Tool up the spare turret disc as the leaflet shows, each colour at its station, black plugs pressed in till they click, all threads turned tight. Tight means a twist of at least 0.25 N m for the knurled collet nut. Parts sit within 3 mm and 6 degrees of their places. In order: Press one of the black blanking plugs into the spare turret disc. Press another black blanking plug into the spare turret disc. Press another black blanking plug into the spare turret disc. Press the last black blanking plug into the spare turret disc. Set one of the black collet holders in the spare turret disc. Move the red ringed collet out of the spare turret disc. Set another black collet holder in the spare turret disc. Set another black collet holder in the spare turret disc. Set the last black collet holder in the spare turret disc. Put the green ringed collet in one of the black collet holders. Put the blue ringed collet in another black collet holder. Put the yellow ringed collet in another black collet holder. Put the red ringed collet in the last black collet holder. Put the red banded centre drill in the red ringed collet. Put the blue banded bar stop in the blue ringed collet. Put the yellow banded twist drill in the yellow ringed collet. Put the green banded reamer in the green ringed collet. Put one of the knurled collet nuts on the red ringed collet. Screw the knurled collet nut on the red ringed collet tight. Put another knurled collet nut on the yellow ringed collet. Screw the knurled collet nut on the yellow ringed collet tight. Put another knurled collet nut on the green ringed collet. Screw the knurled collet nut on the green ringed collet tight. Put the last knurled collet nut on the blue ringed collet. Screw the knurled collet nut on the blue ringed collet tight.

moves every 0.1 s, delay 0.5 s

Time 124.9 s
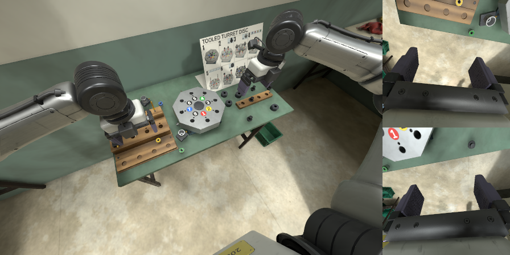C561 R558586339500600500592500540094e628552298 L460588293500600500592500540094e393552247 E476561

hold
R500500498501497500500 L495500496500502500500
R501499494501493501500 L486499489501506501500
R502498488502486502500 L473497478503513501500
R503498482504478502500 L461496468504518501500
R503497479505474503500 L454496462504521501500
R503496477504473504500 L451496461504523501500
R504496477503472504500 L452496462504523500500
R504497477503471505500 L452496461504523500500e473508429
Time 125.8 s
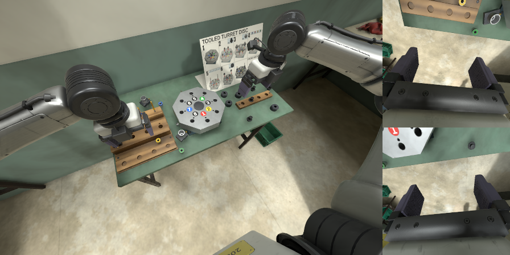C561 R559585336499600502586500550094e630553296 L453587288499600502595500530094e387552241 E476561

R503497477503472505500 L452495461504523500500e479507426
R503497477502473505500 L452495460504523499500
R502497481501478505500 L452495461504522499500
R502498487500484503500 L453496462504522499500
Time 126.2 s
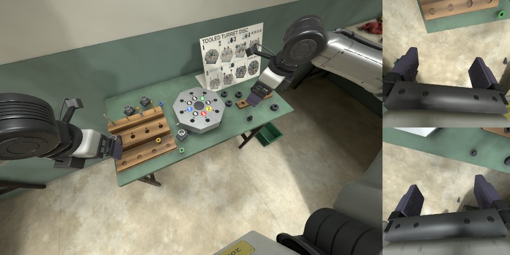C561 R560584326491599507559500581094e637556290 L433586272501600509600500498094e372556216 E476561

R501498493500491501500 L461496468504519499500
R500499498 L472497477503514499500
L484498488501508499500
L494499496
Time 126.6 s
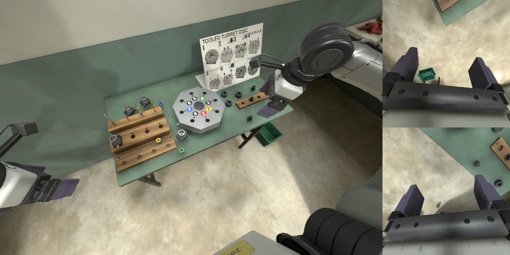C561 R561583317481598505524500597094e643559283 L412584254506599515593500464094e365561183 E476561

hold
L500500500
hold
B500496500
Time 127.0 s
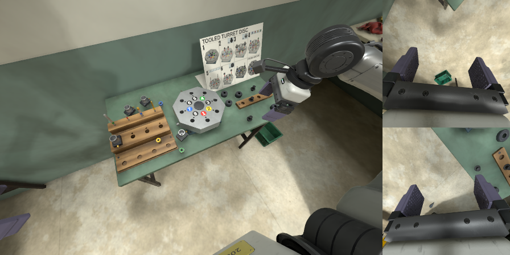C561 R562582315480598504516500599094e643559282 L399582244512598517583500445094e367563163 E476561

B500486500
B500472500
B500459500
B500449500
B500442500
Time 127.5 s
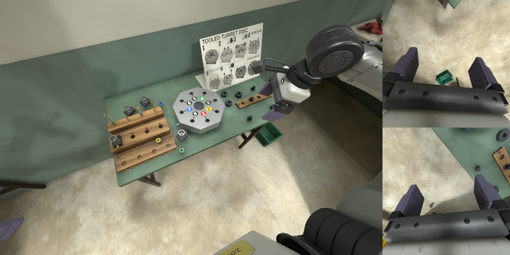C561 R562582315480598503516500599094e644559282 L399582244512598517583500444094e367563163 E476561

B501439500
B501439500
B500443501
B500451501
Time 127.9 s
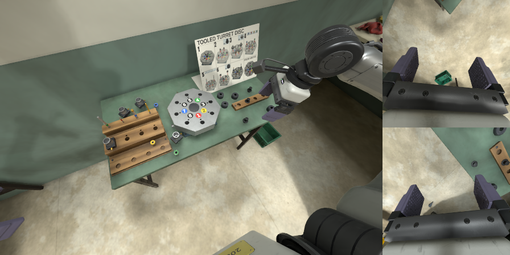C562 R567583318480598503515500599094e651560287 L404583246512598517584500445094e376564166 E476561

B500461500
B500474500
B500488500
hold
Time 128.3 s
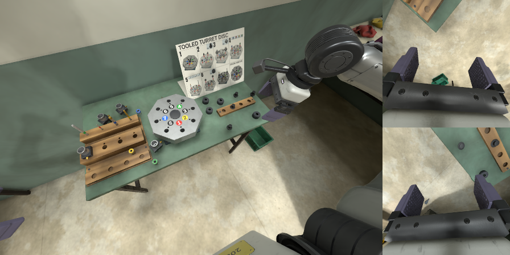C561 R568585317480598503515500599094e652562286 L405585245512598517584500445094e377566165 E476561

hold
hold
hold
hold
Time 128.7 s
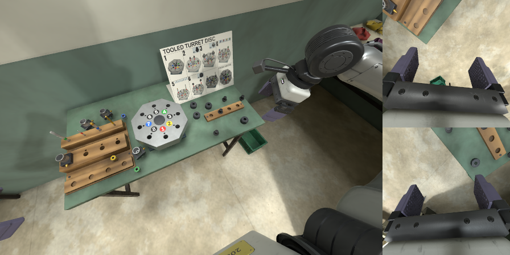C561 R564584316480598504516500599094e645562283 L401585245512598517583500445094e369566164 E476561

hold
hold
E504499
E524494
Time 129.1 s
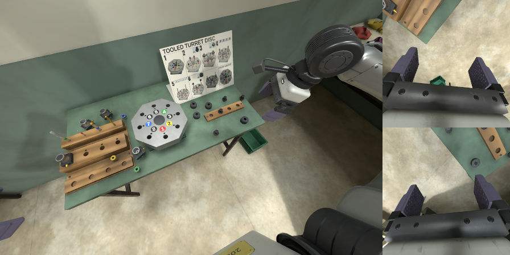C561 R563585315480598503516500599094e644562283 L400585244512598517583500445094e368566163 E476561

E552488
E577482
E585480
E569483
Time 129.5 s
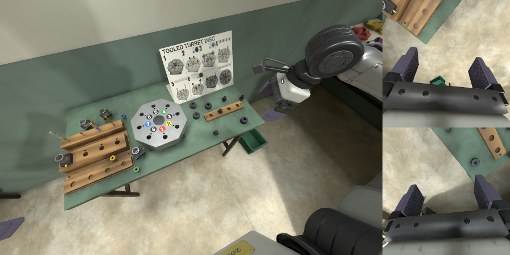C561 R561585317480598503516500599094e643562284 L398585245512598517583500445094e367565165 E476561

hold
hold
hold
hold
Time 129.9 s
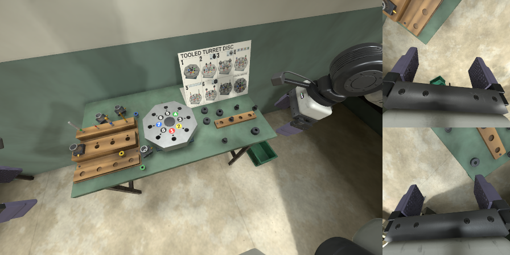C560 R570584308480598506527500596094e648561266 L400584256514598516576500435094e359565180 E489558

hold
hold
hold
B500501503
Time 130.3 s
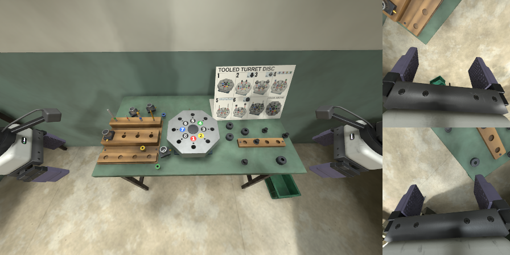C556 R586587283483598511553500585094e648564221 L408587281517598511555500416094e348568219 E500556

B500503515
B500506532
B500508548
B500510559
B501511565
B502511564
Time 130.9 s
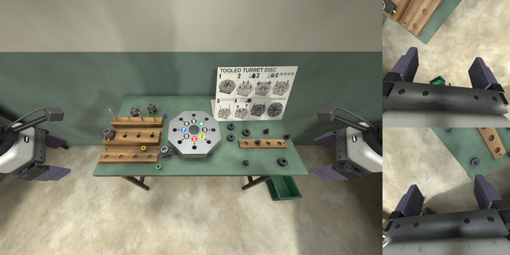C556 R586587282483598511554500584094e647564221 L408587281518598511554500416094e346568219 E500555

B502510559
B502509549
B502506534
B501503517
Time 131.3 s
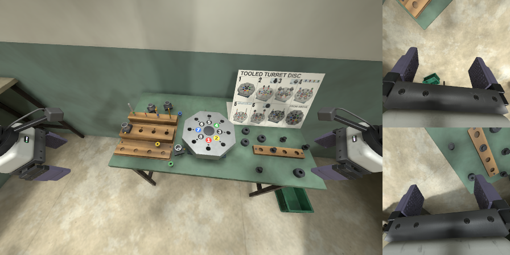C555 R584584289482598510549500587094e648561234 L406584277517598512559500420094e348565208 E500555

hold
hold
hold
hold
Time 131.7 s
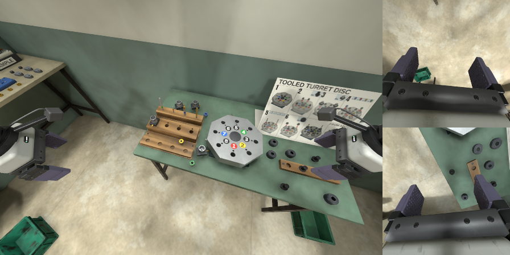C556 R587582284483598511552500585094e650559225 L409582280517598512556500417094e349563216 E500555

hold
hold
R504510498499503499500
R508522495499506498460
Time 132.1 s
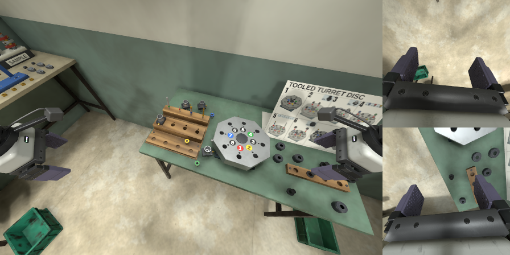C555 R587588284483598511553500585094e649565222 L409588283518598511555500416094e348569221 E500555

R513538492498510497460
R517550490497514496460
R520556488496516496500
R520557487496516496460
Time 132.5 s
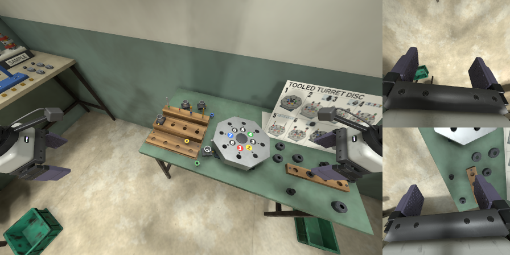C555 R587588285483598511554500584094e649565222 L409588283517598511555500416094e348569221 E500555

R520556487495515496460
R520556488495515496461
R519556489496515496500
R516553489496514497500
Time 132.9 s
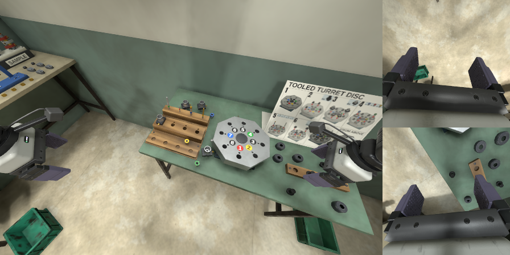C555 R593606281490599510567500574087e651571214 L409588283517598511555500416094e348569221 E500555

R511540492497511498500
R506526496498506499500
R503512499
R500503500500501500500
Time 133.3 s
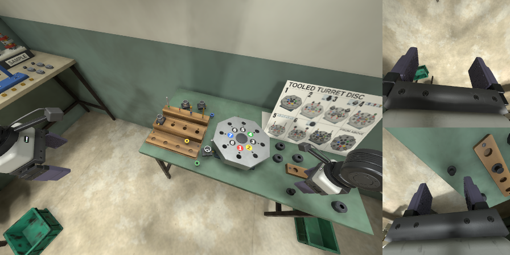C555 R602631276497600504583500556051e651575208 L409588283517598511555500416094e348569221 E500555

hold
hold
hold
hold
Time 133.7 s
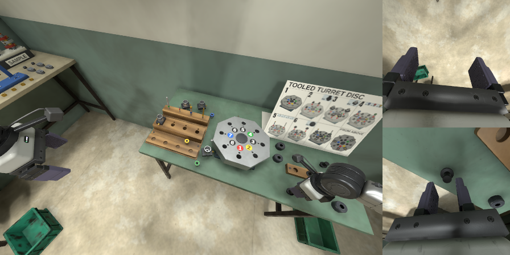C555 R606647273500600500590500545035e651575209 L409588283517598511555500416094e348569221 E500555

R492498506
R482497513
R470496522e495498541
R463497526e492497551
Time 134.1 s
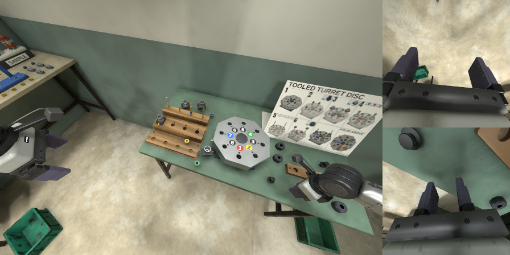C555 R606647273500600500590500544035e651575209 L409588283517598511555500416094e348569221 E500555

R469501522e491497543
R481505514
R492504505
hold
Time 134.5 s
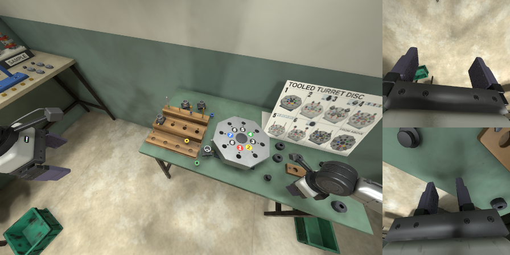C555 R601646277500600500590500544035e650575219 L409588283517598511555500416094e348568221 E500555

R500500500
hold
R499500501
R497499502
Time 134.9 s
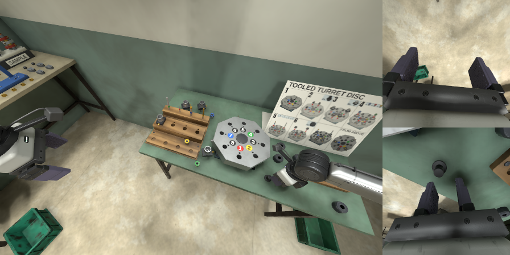C555 R590647284500600500590500544035e647575232 L409588282517598511555500416094e348569221 E500555

R494498504
R493499505
R494501505
R496502503
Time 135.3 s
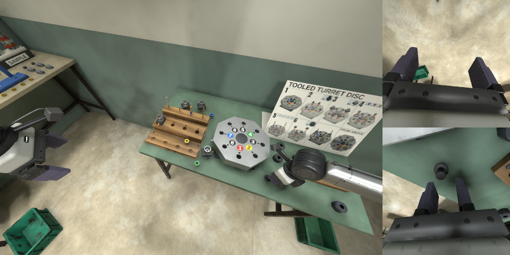C555 R589647285500600500590500544035e647575233 L409588283517598511555500416094e348569221 E500555

hold
hold
hold
R500505500
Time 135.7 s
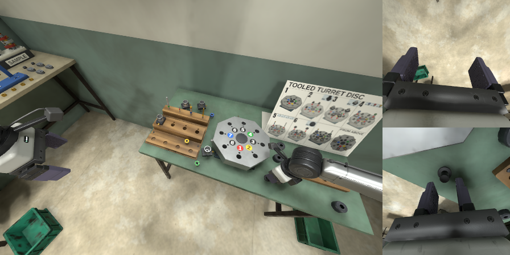C555 R587647287500600500590500544035e646575236 L409588283517598511555500416094e348569221 E500555

R500511500
R500517500
R499519499
R499516499
R500509500
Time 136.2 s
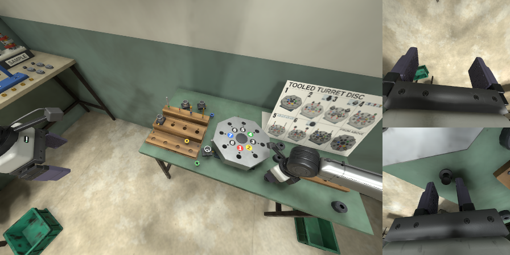C555 R586647287500600500590500544035e645575237 L409588283517598511555500416094e348569221 E500555

R501504500
hold
R500500500
R500500500500500500466
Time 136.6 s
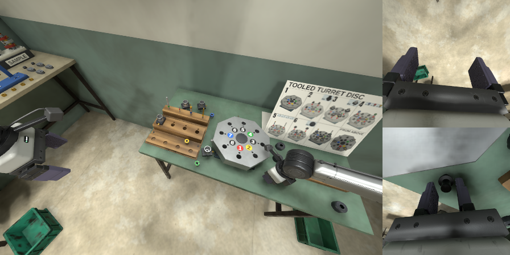C555 R586655287500600500590500544035e644577239 L409588283517598511555500416094e348569221 E500555

hold
hold
hold
hold
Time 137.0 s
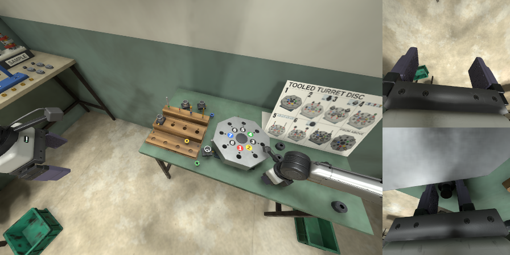C555 R586656287500600500590500544035e644578239 L409588283517598511555500416094e348569221 E500555

hold
hold
hold
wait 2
R500493499
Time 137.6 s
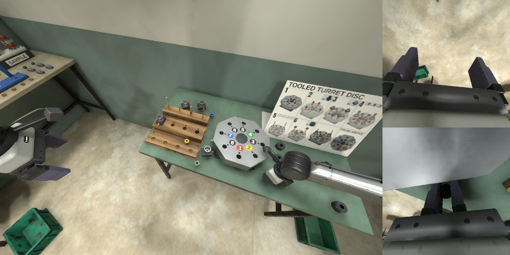C555 R586656287500600500590500544018e644578239 L409588283517598511555500416094e348569221 E500555

R500483498
R499469498
R494458499
R484456506e498486509
R473460514e490484525
R464469523e483485539
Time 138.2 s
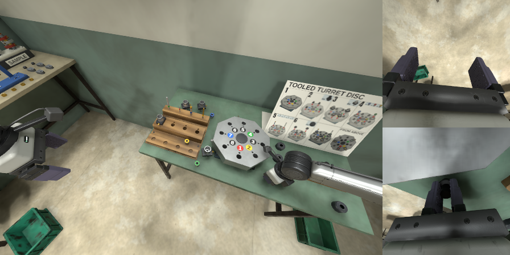C555 R586653286500600500590500544017e645577238 L409588283517598511555500416094e348569221 E500555

R458478528e475487548
R455485531e469488551
R453489532
R453492532
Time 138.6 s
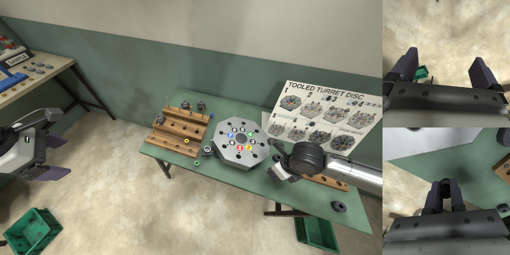C555 R580635289500600500590500544017e644571241 L409588283517598511555500416094e348568221 E500555

R454494532
R456497530
R460500527
R472504519
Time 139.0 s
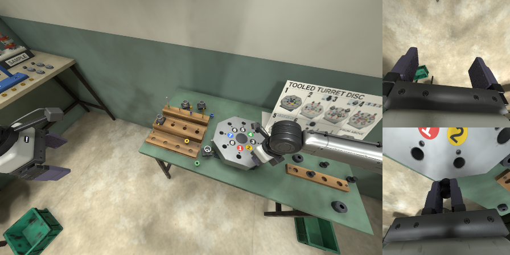C555 R561627301500600500590500544017e631566262 L409588283517598511555500416094e348569221 E500555

R484507511e483500512
R494505505e493500505
Re499501501
hold
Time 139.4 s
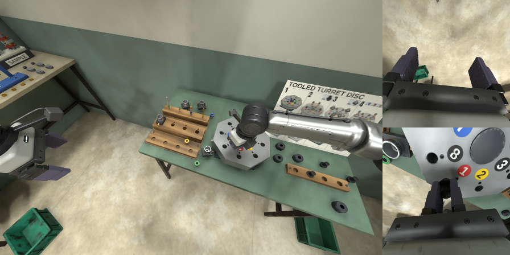C555 R541626314500600500590500544017e613565279 L409588283517598511555500416094e348569221 E500555

hold
R500504500500500500509
R500508500499500499500
R501512499
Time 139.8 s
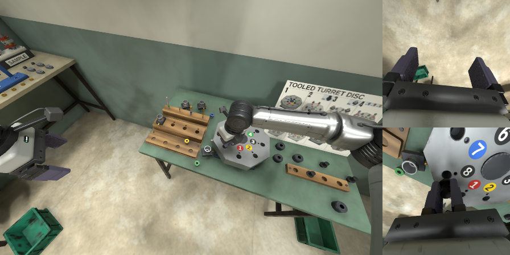C555 R537627317500600500590500544017e609566282 L409588283517598511555500416094e348568221 E500555

R501513499
R500511500
R500509500
R500510499
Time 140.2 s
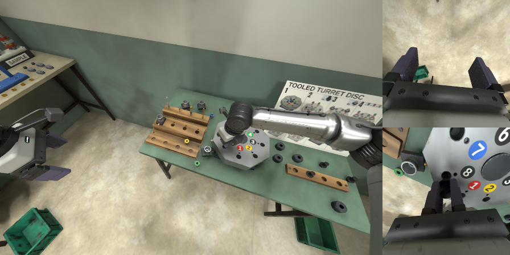C555 R537630317500600500590500544018e609567282 L409588283517598511555500416094e348569221 E500555

R501511499
R501513498
R501516496
R502516496
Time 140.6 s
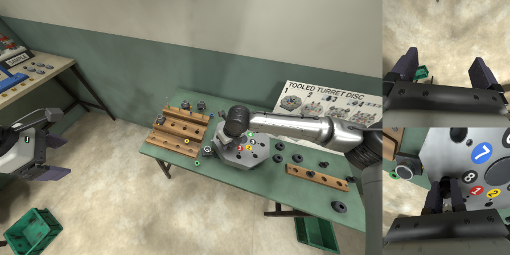C555 R537634317501600499590500544018e608570283 L409588283517598511555500416094e348569221 E500555

R502518496
R502518496
hold
R500501498500500500500
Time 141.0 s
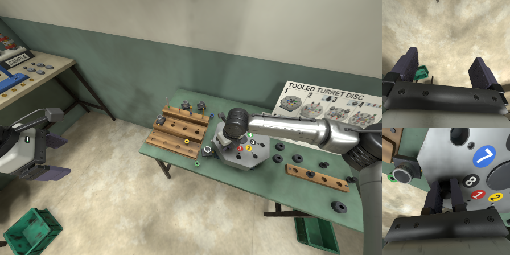C555 R537637317500600500590500544019e608571282 L409588283517598511555500416094e348569220 E500555

hold
L500500499
hold
R500501498
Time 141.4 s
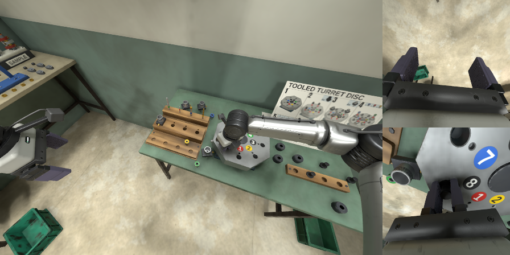C555 R537638317500600501590500544019e609572282 L409588283517598511555500416094e348569220 E500555

R500501498499500500500
hold
R500501498498500499510
R500501498498500499509
hold
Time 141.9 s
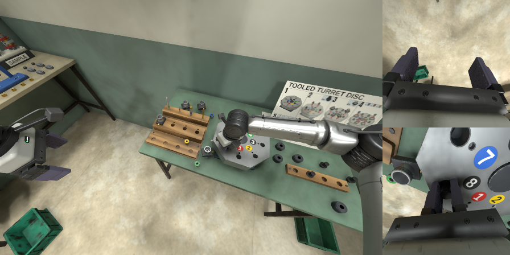C555 R537637317500600501590500544018e609572282 L409588283517598511555500416094e348569220 E500555

hold
hold
hold
R500499499500500500500
R500492499
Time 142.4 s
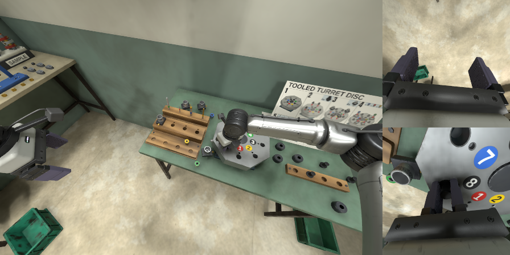C555 R537637317500600499590500544022e608572283 L409588283517598511555500416094e348569220 E500555

R503483499501500501508
R515477497501501501500
R529478493501502500500
R545489488500503500500
R555500484500504500500e540498463
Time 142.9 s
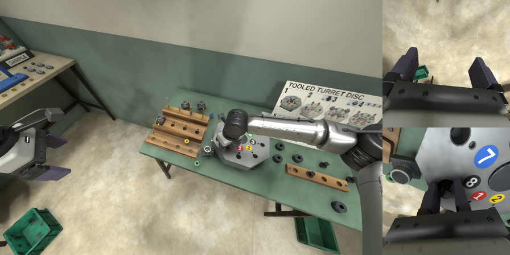C555 R537637317501600499590500544027e608571282 L409588283517598511555500416094e348569220 E500555

R560506483500505500500e541500457
R560507483500505500500
R561508484499505500500
R561508483499505499500 L500500500
